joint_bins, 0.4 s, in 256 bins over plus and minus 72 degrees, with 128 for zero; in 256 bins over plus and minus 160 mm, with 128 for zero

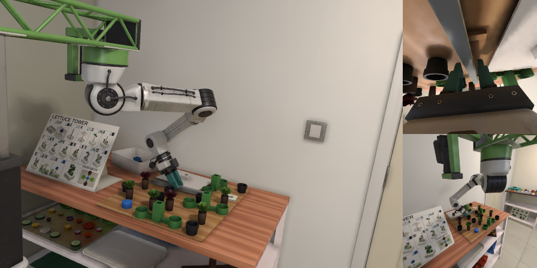R joints 39 91 -127 104 -113 87 -20, 715 -89 36, 3 -57 -82, 100 5 0, 33. Torso joints 504. Base. Camera -458 -707 570, 89 40 -21, 43 -90 10

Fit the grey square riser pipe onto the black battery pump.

128 128 128 128 128 128 128 21 128 128 128 128
